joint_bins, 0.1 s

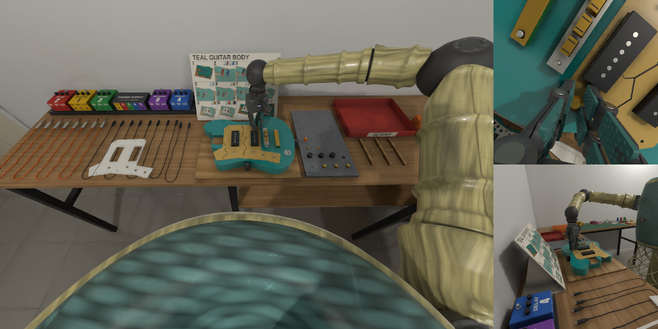R joints 103 22 70 98 -80 -74 -134, 734 42 83, 0 0 -100, -43 90 0, 15. Torso joints 647. Base. Head 7 55. Camera 122 8 635, 57 7 -82, 12 -99 0

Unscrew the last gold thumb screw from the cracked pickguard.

128 128 129 128 128 127 148 52 128 128 128 128 128 128
